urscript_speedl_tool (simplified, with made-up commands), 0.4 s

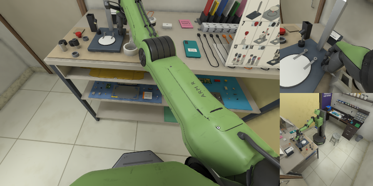R -110 317 655, -16 99 5, -20 -9 98, 18, tips 14 31 124, 23 64 125, 7 63 126, -10 44 56. Base. Camera 366, 0 82 58, 100 0 0

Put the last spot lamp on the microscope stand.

speedl(in_tool([0.000, -0.003, -0.001, -0.01, 0.08, 0.09]), a=5)
rq_move(248)
set_thumb([0.003, 0.000, 0.000])
set_index([0.000, 0.000, 0.000])
set_middle([0.000, 0.000, 0.000])
set_ring([0.000, 0.000, 0.000])
set_base([0.000, 0.000, 0.000])
